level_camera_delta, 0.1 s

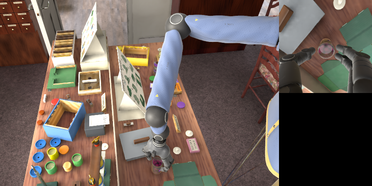R 88 1087 581, 0 100 1, 84 0 -55, 63, tips 0 -43 176, 15 42 178, -15 42 178. Base. Camera 1956, 0 72 70, 100 0 0

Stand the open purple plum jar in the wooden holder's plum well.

R501509500500500500501t500500500i500500500m500500500 B500500500
